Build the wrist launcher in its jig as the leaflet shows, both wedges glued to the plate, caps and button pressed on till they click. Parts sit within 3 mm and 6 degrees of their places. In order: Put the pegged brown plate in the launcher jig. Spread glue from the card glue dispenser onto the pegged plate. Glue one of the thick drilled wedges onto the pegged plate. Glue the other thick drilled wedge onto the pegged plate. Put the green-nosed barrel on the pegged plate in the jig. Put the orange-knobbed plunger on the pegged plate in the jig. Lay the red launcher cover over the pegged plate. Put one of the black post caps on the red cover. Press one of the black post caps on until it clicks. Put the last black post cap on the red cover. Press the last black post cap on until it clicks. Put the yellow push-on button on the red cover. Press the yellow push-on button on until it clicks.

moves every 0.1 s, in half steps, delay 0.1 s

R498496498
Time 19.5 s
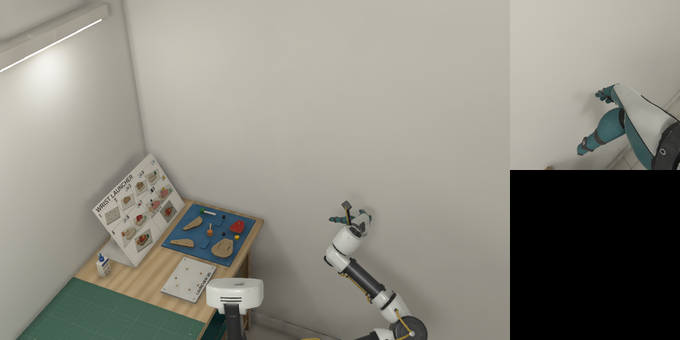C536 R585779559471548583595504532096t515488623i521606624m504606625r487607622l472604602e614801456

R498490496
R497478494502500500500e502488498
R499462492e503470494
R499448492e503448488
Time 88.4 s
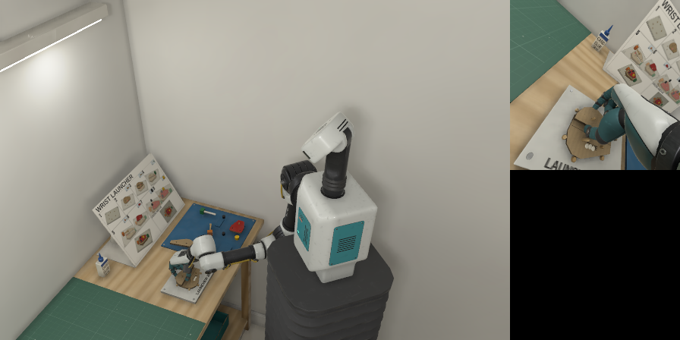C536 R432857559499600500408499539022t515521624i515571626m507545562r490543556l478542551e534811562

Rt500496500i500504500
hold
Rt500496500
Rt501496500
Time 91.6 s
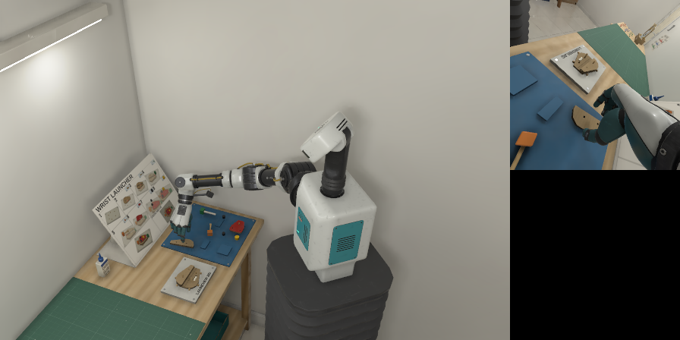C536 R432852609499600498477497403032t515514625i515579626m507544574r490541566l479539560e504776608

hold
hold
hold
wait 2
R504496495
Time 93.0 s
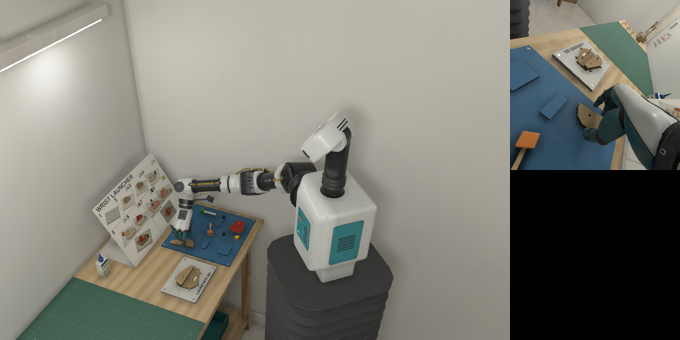C536 R432858609499600498476498403032t515514625i515579626m507544574r490541566l479539560e502778605

R503510496
Rt500505500i500494500
R503498498t500505500i500494500
Ri500494500
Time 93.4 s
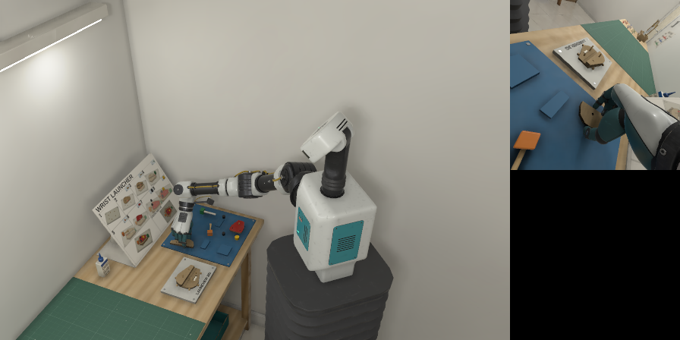C536 R432860609499600498476498403026t516518625i515573626m507544574r490541566l479539560e500779602

Rt500505500i500494500
Rt500504499i500496499
Rt500508498i501492498m500500499r500500499l500500499
Rt500513497i501489497m500500497r500500497l500500497
Rt500514497i501489497
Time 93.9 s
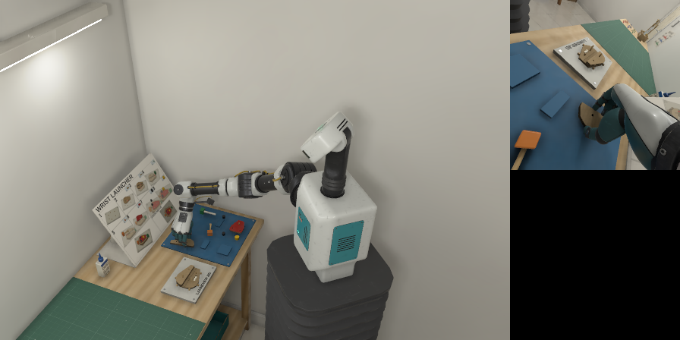C536 R432860609500600498476498403022t515519624i515569625m507544573r490541565l479539558e500779602

Rm500500497r500500497l501500497
Rt501513498i502489497m500500497r500500497l501501498
R501486493500502500500m500500497l501501498
R499464487500506500500m500500497r500500497l500500498
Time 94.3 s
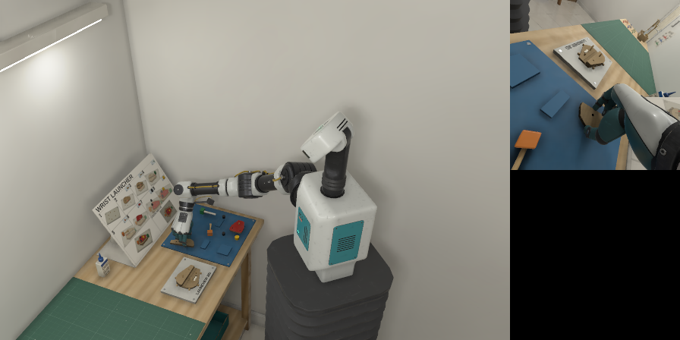C536 R432860609500600498475498403022t515520624i515569625m507544569r490541561l479540555e500779603

R496454468500516500500
R491462439500530500500m500500497r500501497l500500498
R488476413500542500500
R482478400500550500500m500500497r500501498l500501498
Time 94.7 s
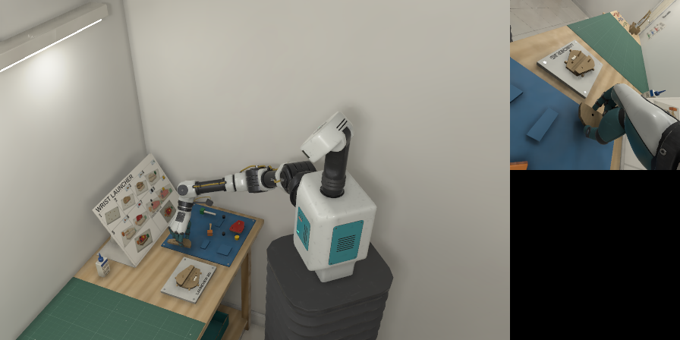C536 R430853601500600499462499408022t515520624i515569625m507544566r490541558l479540553e508777609

R480478392498554501500
R478478384498556501500m500501498r499501498
R478478384498556501500
R477478382498558501500r499501499l500501499
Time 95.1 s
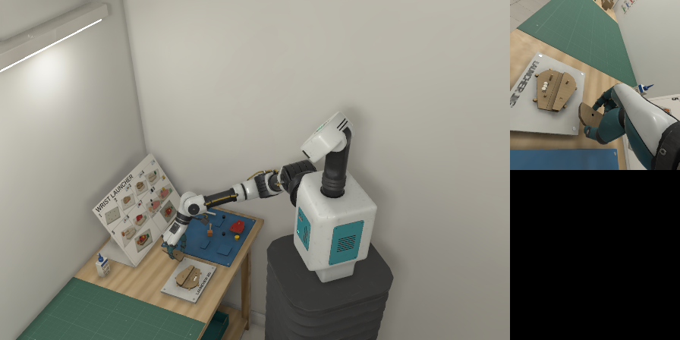C536 R425850579500600499431499428022t515520624i515569625m507545563r490542556l479541552e517783609

R476478385501558502500
R475478383501560502500
R473476380500562500500
R474478377502564499500
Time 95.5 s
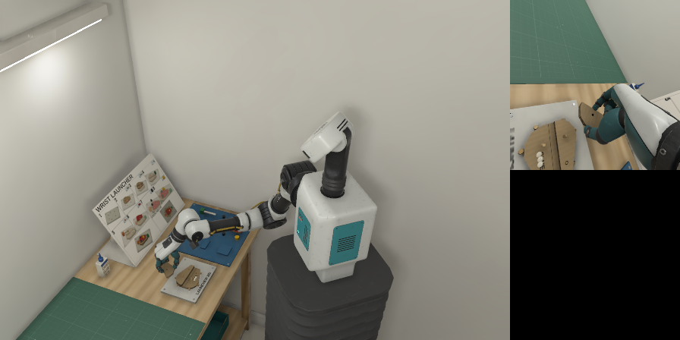C536 R419846556498600498408498462022t515520624i515569625m507545563r489543556l478542551e520801586

R476478385502558499500
R482482402502548499500
R488488431502534499500
R493492456502522499500
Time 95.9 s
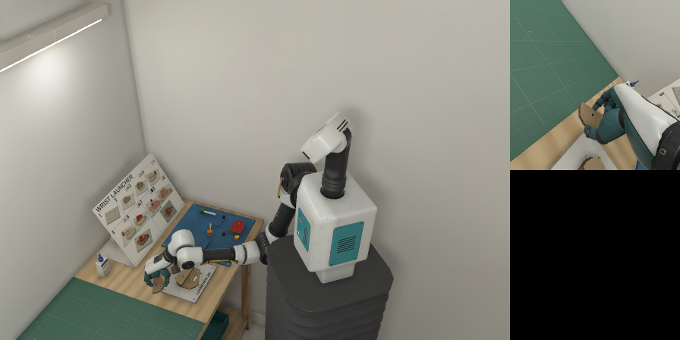C536 R414842534499600499400498499022t515520624i515569625m507545563r489543556l478542551e517809550

R497494479
R501496493500504500500
hold
hold
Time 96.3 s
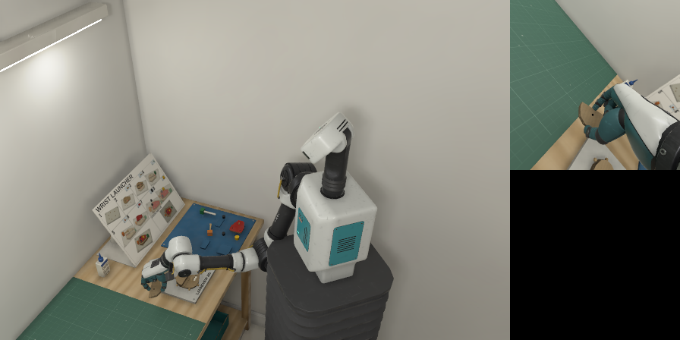C536 R413841531499600499400499507022t515520624i515569625m507545563r489543556l478542551e515808541

hold
B499502497
B497508485
B495516468
B492524453
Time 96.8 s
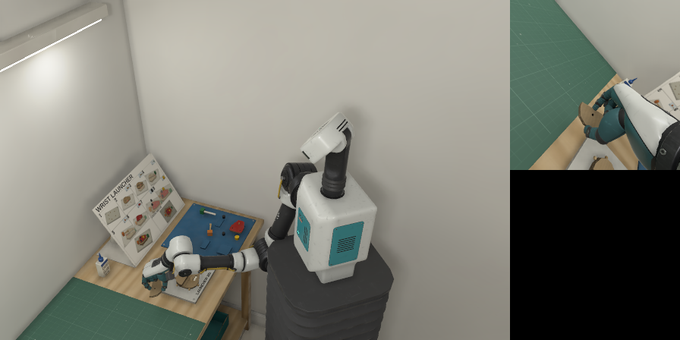C536 R414842533499600499400499508022t515520624i515569625m507545563r489543556l478542551e517808541

B490530443
B490533437
B490534435
B490530442
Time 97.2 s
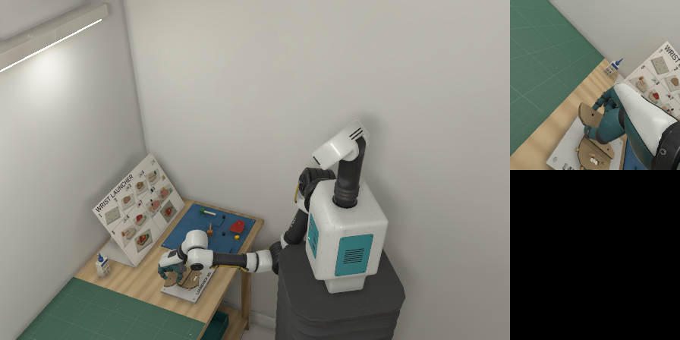C536 R431841546499600500404499527022t515520624i515569625m507545563r489543556l478542551e534808534

B492525452
B494518465
B497509482
hold
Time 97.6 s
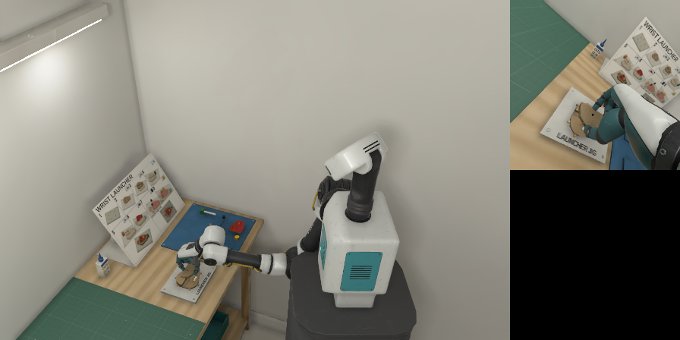C536 R443841553498600500408499539022t515520624i515569625m507545563r489543556l478542551e542808530

hold
Rt502513498
hold
hold
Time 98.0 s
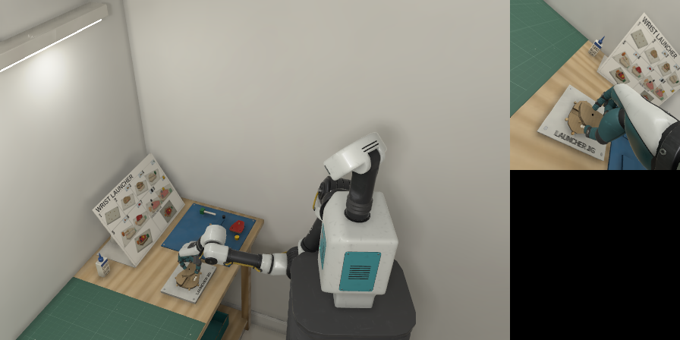C536 R442842554499600499408499540022t516520624i515569625m507545563r489543556l478542551e542808530

hold
hold
hold
R503518503
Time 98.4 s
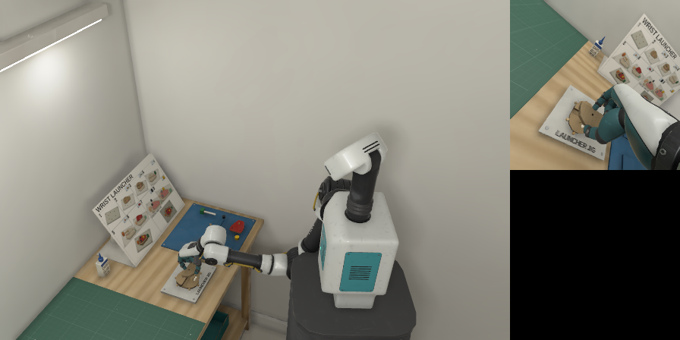C536 R442841553499600500408499540022t516520624i515569625m507545563r489543556l478542551e542808529

R505536504
R505540504
R503530503
R503516500
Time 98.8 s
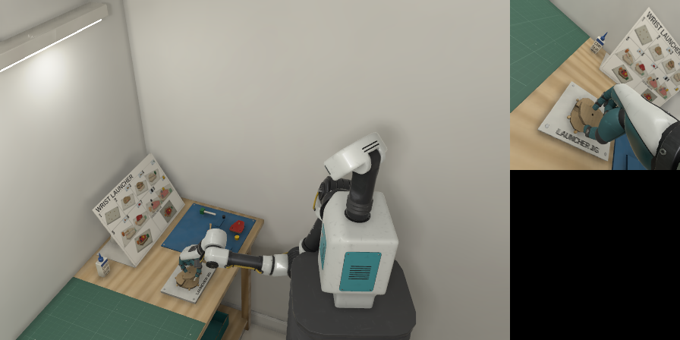C536 R443848554499600500408499540022t516520624i515569625m507545563r489543556l478542551e544809530

R501506498
R501500498502500501500
hold
hold
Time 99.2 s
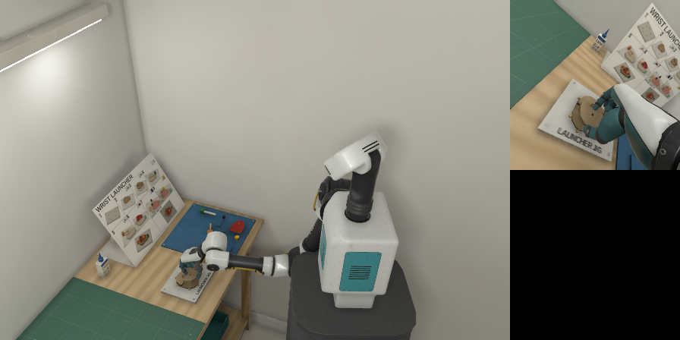C536 R443850555498600500408499540022t516520624i515569625m507545563r489543556l478542551e544809530

hold
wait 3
R501502496
R501506493498498499500
R501508493
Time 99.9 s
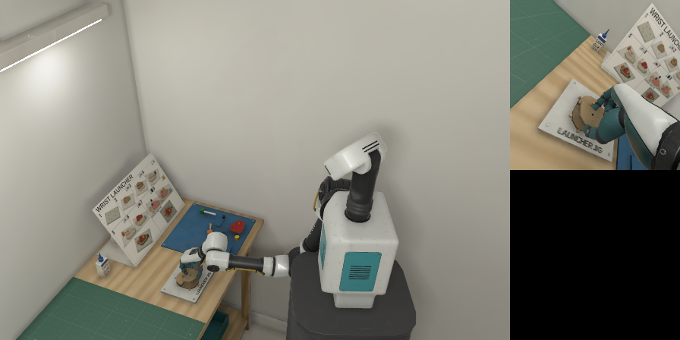C536 R443850554498600500408498539022t516520624i515569625m507545563r489543556l478542551e544809530

R501506496
hold
hold
hold
